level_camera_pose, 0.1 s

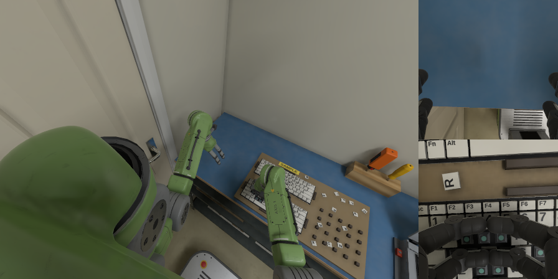R 260 773 329, 13 97 18, 79 1 -61, 0, tips 18 -9 129, 18 7 129, -18 7 127, -18 -6 127. L -4 657 487, 12 98 17, 81 0 -58, 126, tips 18 74 147, 18 -74 147, -18 -74 147, -18 74 147. Base. Camera 791, 0 75 66, 100 0 0
R565693332513597518579501439000t500500500i500500500m500500500r500500500 L499664372512598517581500442126t500500500i500500500m500500500r500500500 B500500500

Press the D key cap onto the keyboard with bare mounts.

R565695332514597518579500439004t500498502i500504502m500506506r500494506
